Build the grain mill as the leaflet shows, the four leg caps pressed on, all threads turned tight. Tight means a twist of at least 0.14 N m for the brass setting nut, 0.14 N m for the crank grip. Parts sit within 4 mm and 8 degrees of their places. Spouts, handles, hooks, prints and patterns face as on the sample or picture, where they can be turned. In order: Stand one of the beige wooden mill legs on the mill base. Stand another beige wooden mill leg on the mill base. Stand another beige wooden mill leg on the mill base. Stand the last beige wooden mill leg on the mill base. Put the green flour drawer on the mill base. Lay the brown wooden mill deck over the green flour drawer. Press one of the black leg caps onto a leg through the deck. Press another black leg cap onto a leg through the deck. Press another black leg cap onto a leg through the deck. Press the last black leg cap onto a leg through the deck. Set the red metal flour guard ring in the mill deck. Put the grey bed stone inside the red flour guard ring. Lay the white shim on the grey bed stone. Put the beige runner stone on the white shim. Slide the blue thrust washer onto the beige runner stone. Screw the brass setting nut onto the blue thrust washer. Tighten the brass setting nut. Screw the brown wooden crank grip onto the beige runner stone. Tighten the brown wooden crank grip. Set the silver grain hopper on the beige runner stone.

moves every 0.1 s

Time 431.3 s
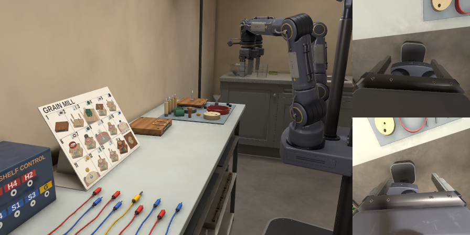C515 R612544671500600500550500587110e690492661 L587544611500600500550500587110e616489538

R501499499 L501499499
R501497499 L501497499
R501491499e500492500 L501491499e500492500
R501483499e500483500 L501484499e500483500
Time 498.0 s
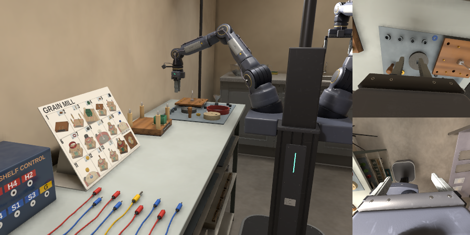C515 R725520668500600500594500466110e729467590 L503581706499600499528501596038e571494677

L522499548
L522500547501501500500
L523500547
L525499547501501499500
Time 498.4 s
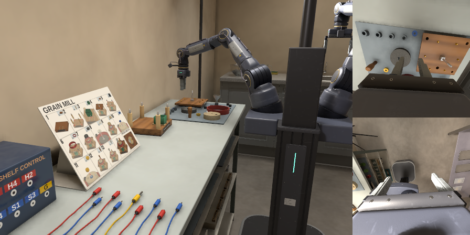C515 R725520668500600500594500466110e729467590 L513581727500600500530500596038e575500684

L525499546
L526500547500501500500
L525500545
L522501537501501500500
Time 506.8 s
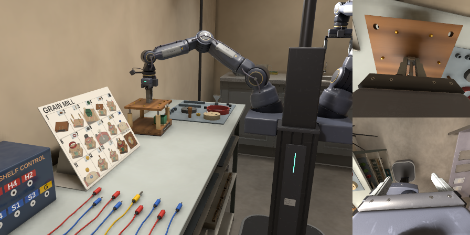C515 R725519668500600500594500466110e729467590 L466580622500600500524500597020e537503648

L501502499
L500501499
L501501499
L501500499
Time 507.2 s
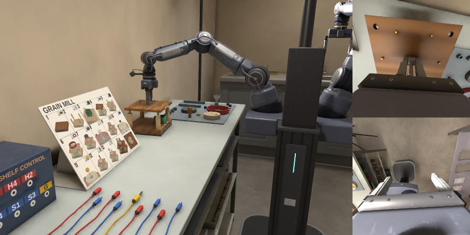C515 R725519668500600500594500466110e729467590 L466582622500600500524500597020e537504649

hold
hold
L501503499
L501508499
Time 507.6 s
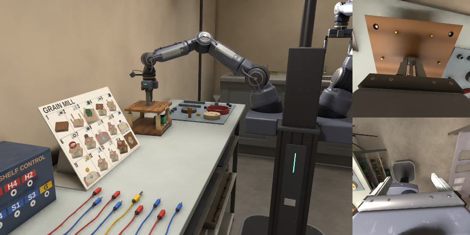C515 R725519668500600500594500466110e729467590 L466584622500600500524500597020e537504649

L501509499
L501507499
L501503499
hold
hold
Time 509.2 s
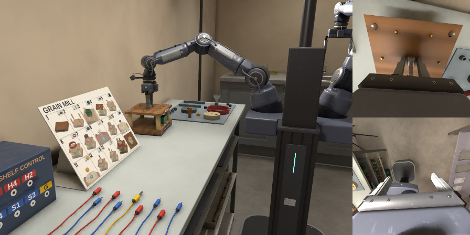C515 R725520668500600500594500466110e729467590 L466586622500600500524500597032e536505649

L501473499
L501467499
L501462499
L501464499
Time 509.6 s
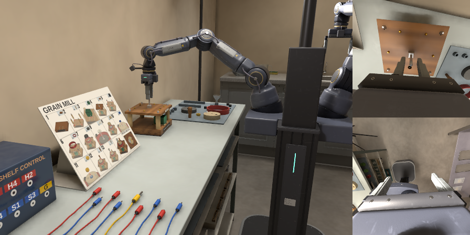C515 R725519668500600500594500466110e729467590 L466575622500600500524500597032e539500647

L501471499
L501480499
L501490499
hold
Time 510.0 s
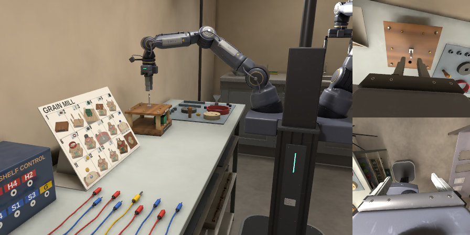C515 R725519668500600500594500466110e729467590 L466564622500600500524500597032e540498646

L501499499
hold
B499500500
B490500500
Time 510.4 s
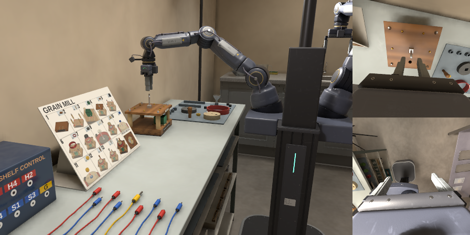C515 R725520668500600500594500466110e729467590 L466564622500600500524500597032e540498646

B476500500
B465500500
B464501500
B474501500
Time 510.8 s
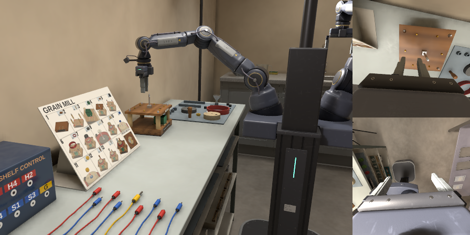C515 R720519653500600500594500466110e725467578 L460564608500600500524500597032e535498634

hold
hold
hold
hold
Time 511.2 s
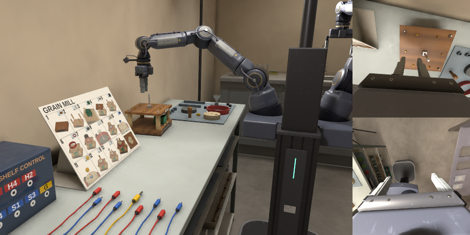C515 R720520654500600500594500466110e724467576 L461564609500600500524500597032e535497632

hold
hold
hold
hold
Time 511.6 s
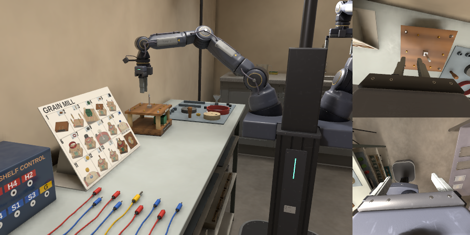C515 R720519654500600500594500466110e724467576 L460564608500600500524500597032e535498632

L505499505500500500504
L511499512
L519498524
L527499534
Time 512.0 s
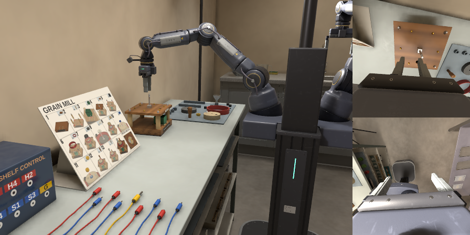C515 R720519654500600500594500466110e724467576 L466564616500600500524500597036e539494635

L532502541
L533504542
L534506544
L534508543
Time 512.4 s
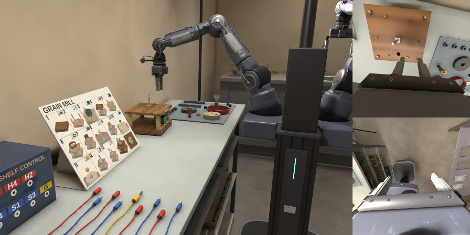C515 R720520654500600500594500466110e724467576 L480566635499600500524500597036e553484640

L533511542
L533513543500501500500e522491508
L532514542
L532516542
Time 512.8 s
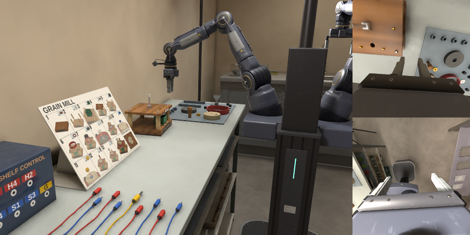C515 R720520654500600500594500466110e724467576 L492572652499600500525501597036e563479643

L532516540
L532516541
L533516542
L532516542
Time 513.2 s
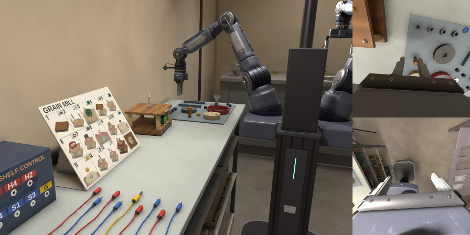C515 R720520654500600500594500466110e724467576 L506579670499600500525501597036e569479648

L532517542
L532516542
L533516542
L532516541501501500500e516512523
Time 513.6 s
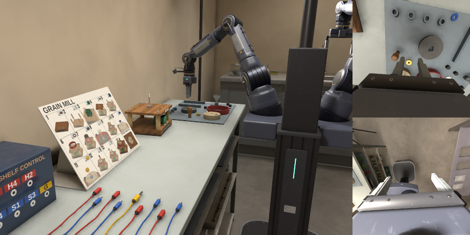C515 R720520654500600500594500466110e724467576 L521588691499600499525501597036e574482656

L532516542
L531516541
L532516541
L532516541
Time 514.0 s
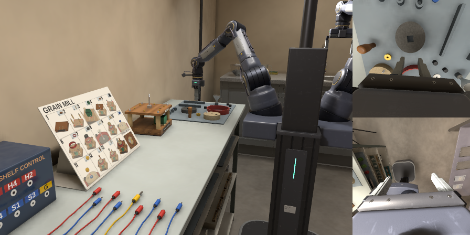C515 R720520654500600500594500466110e724467576 L535595709499600500526501597036e582489666

L532516541
L532516541
L529516537
L524516531
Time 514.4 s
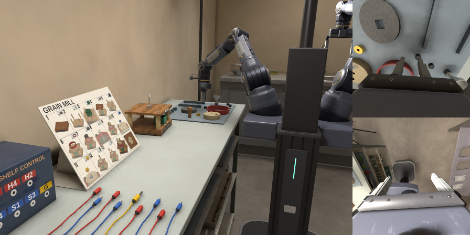C515 R720520654500600500594500466110e724467576 L547602726499600500526501597036e588498675

L515516519
L506515508
L500508501
L500502499
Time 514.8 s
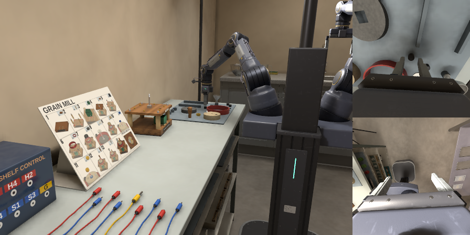C515 R720520654500600500594500466110e724467575 L550608730499600500526500597036e589504679

hold
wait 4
L499499498
hold
hold
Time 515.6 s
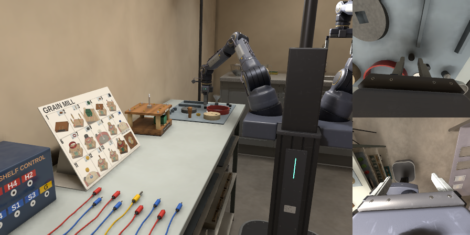C515 R720520654500600500594500466110e724467575 L550608730499600500526500597036e589504679

hold
L500502500
L500506500500500499500
L500509499
L500511499
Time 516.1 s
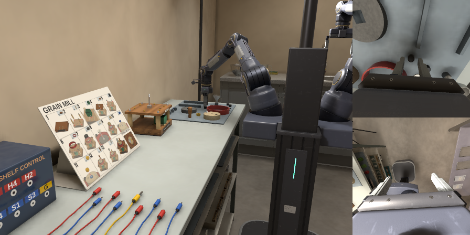C515 R720520654500600500594500466110e724467576 L550610730500600500526500597036e588505680

L500510499
L500507499
L500503499
hold
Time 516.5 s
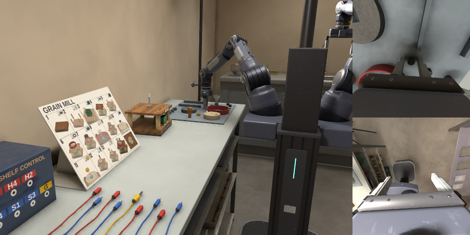C515 R720520654500600500594500466110e724467575 L550614730500600500526500597036e588507681

hold
L501499499500501500473
hold
hold
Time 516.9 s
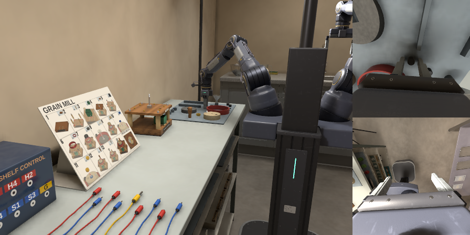C515 R720520654500600500594500466110e724467575 L550614730500600500526500596036e588507681

hold
hold
hold
hold
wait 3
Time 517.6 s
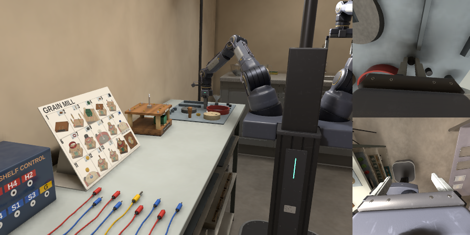C515 R720520654500600500594500466110e724467575 L550614730500600500526500596019e588507681

L500492499
L498484497
L492476491e502486493
L485472483e498481489
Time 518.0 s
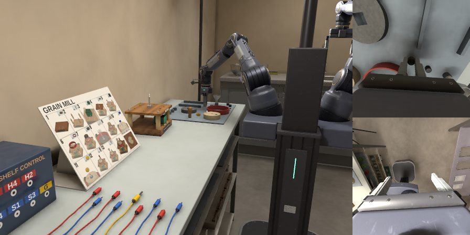C515 R720520654500600500594500466110e724467575 L548608729500600500527500596019e588504679

L475477473
L466484464
L462487462
L462488463500501500500
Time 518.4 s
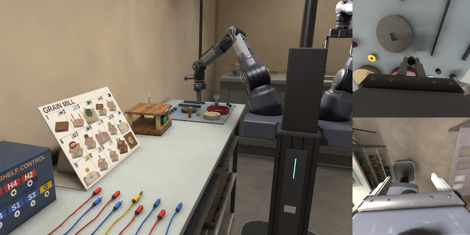C515 R720520654500600500594500466110e724467575 L535600716501600500526500596019e582496672

L460488462
L460488463
L460487464
L458487463500501501500
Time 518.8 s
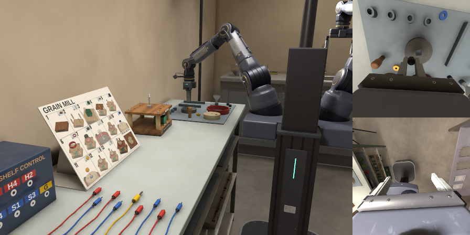C515 R720520654500600500594500466110e724467576 L520596702501600500527500596019e572492665

L459488464
L460488465
L459487464
L460488464500501500500
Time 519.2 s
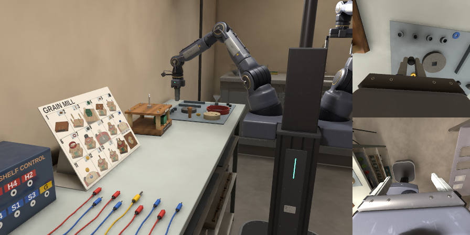C515 R720520654500600500594500466110e724467576 L500590685500600500528500596019e562491659

L460488464e479508492
L460487463
L461487462
L461488461
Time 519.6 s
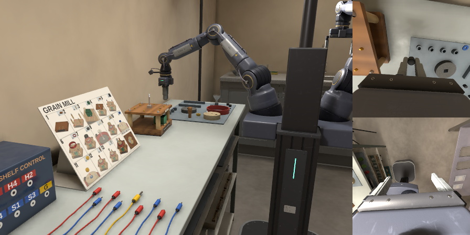C515 R720520654500600500594500466110e724467576 L483585669500600500529500596019e553494655

L463488461500501500500
L464488461
L465489458
L467492457500501501500
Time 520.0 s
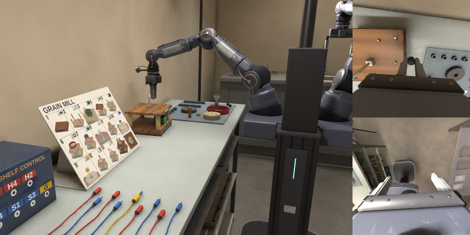C515 R720520654500600500594500466110e724467576 L467581653501600500530500595019e542500648

L468493454
L471494453
L473494451
L474495451500501500500
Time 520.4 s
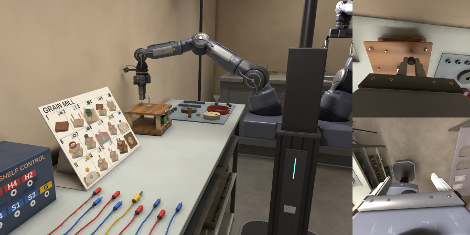C515 R720520654500600500594500466110e724467576 L454578633500600500531500595019e531507637

L476495450
L479495451
L483496455
L488500464
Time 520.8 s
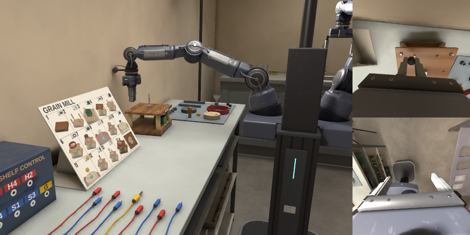C515 R720519654500600500594500466110e724467576 L445576614500600500532500595019e522516622

L493506479
L497509490
L499506497
L501502499
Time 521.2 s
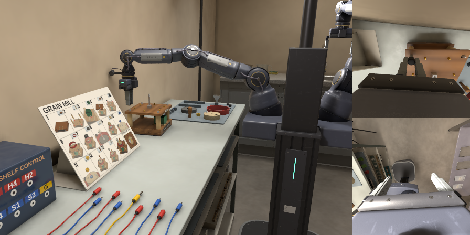C515 R720519654500600500594500466110e724467576 L442579606500600500532500595019e519520617

hold
L501499500500501500500
hold
hold
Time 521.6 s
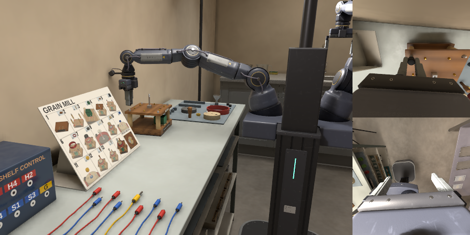C515 R720519654500600500594500466110e724467576 L442580606500600500533500594019e519520617

hold
hold
hold
L502499500
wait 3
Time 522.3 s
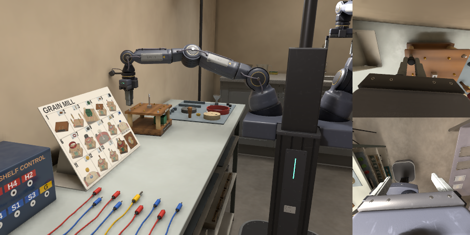C515 R720519654500600500594500466110e724467576 L442580606500600500533500594019e520520618

L501502499
L502506498
L502508499
L501508499
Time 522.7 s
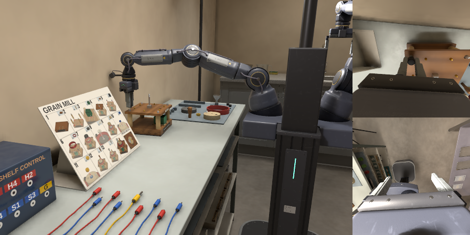C515 R720519654500600500594500466110e724467576 L443582606500600500533500595019e520520619

L501507499
L501505499
L501503500
L501503500
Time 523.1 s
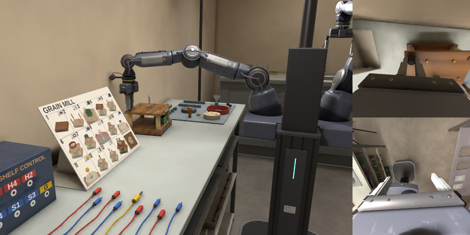C515 R720519654500600500594500466110e724467576 L442585606500600500533500594019e520521619

hold
hold
hold
L501504500
L501508500
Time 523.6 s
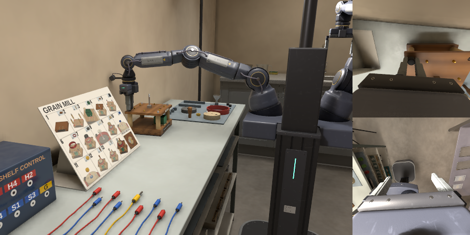C515 R720519654500600500594500466110e724467576 L442586606500600500533500595019e519521619

L501510499
L501512499
L501513499
hold
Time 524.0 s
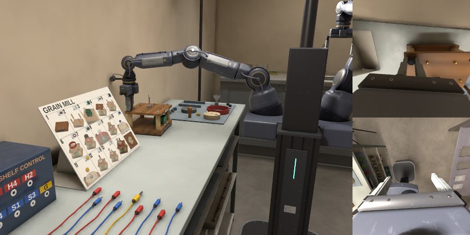C515 R720520654500600500594500466110e724467576 L442587606499600500533501594019e519521619

hold
L502507499
L502502499
L501499499
L501498499
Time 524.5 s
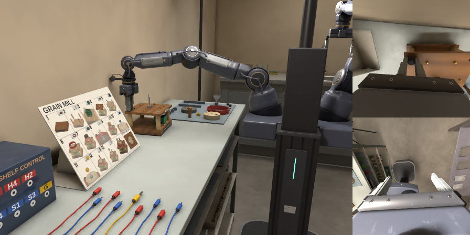C515 R720520654500600500594500466110e724467576 L442586606500600500533500594019e519521619

hold
hold
hold
L502497499500500500513
hold
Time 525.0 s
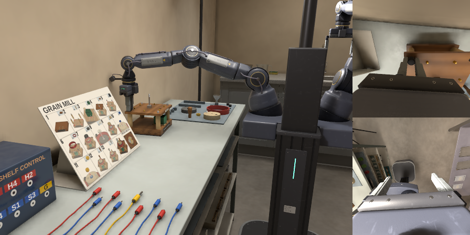C515 R720519654500600500594500466110e724467576 L442586606500600500533500594019e519521619

hold
hold
hold
L501500500
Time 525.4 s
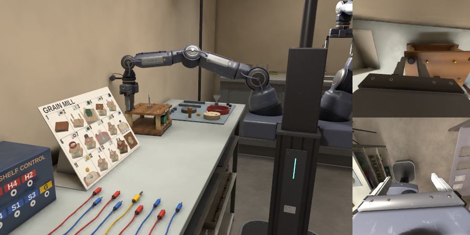C515 R720519654500600500594500466110e724467576 L443586606500600500533500594032e520521619

hold
hold
hold
L501492499
L502485501500500500504e501498502
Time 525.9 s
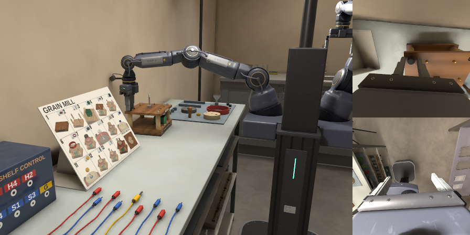C515 R720519654500600500594500466110e724467576 L443585606500600500533500594032e520521619

L505482510
L509483521
L514489533500501500500
L519496543
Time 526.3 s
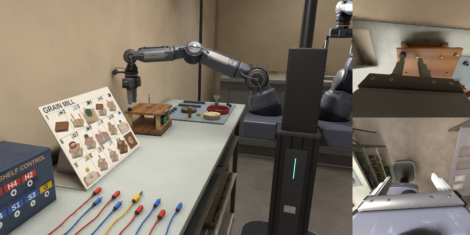C515 R720519654500600500594500466110e724467576 L446579615500600500533500594036e523515626

L524500549500502500500
L527501548500502500500
L529501546500502500500
L529501545
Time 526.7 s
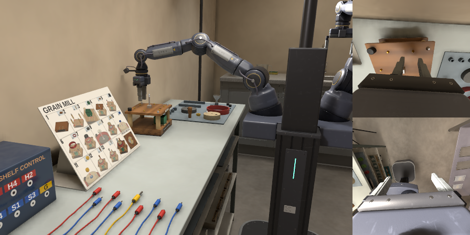C515 R720520654500600500594500466110e724467576 L457580636500600500536500593036e533505640

L530502544500501500500
L532502543500502500500e525485523
L534502542
L537503542500502499500
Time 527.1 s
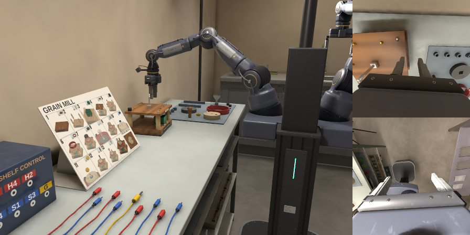C515 R720519654500600500594500466110e724467576 L470581655499600500538500593036e545498649

L537504538500502499500
L538503538500502500500
L539503538500502500500
L540504537501502500500
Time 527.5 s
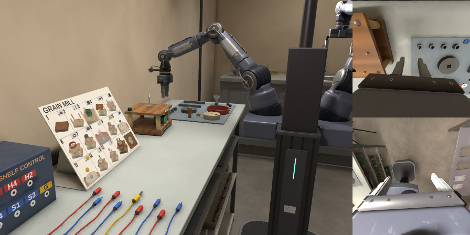C515 R720520654500600500594500466110e724467576 L486583673500600499541501591036e555492654

L541504536
L542504536500502500500
L541504535
L541504534500502500500
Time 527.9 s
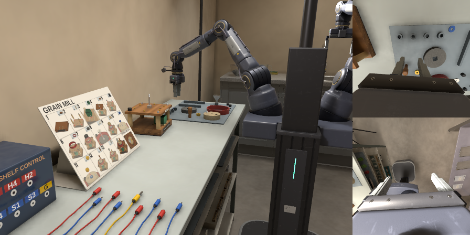C515 R720520654500600500594500466110e724467576 L504585689499600499543501590036e565488658

L542503534e523499511
L542503534500502499500e523501512
L543504535e522502512
L541504534501502500500e520502512
